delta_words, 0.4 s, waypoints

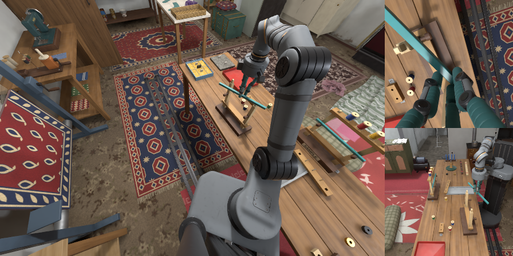R 271 523 536, 0 100 -1, -67 -1 -75, 19. Base. Camera 854, 0 86 52, 100 0 0

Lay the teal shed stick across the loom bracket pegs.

R left 2 down 71 away 39 cw 16 close 8 B500500500
